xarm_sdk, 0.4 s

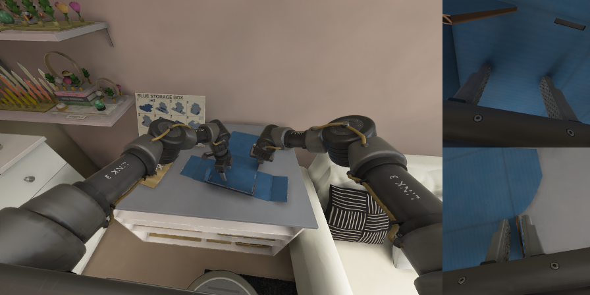R 701 -139 61, 55 -11 -83, -20 -98 -1, 18. L 610 35 16, -4 -20 -98, 98 -21 0, 70. Base. Head 6 45. Camera 124 9 695, 70 8 -71, 11 -99 0
right.set_servo_cartesian([701.3, -139.3, 60.7, -179.6, -34.2, -11.9])
right.set_gripper_position(139)
left.set_servo_cartesian([610.2, 35.1, 16.3, 180.0, 11.9, 78.1])
left.set_gripper_position(540)
base.move(0.0, 0.0, 0.0)
head.move(6.3, 45.5)

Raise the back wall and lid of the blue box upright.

right.set_servo_cartesian([704.4, -139.7, 57.9, -179.6, -34.1, -11.9])
right.set_gripper_position(0)
left.set_servo_cartesian([610.5, 35.4, -1.3, 180.0, 12.1, 77.4])
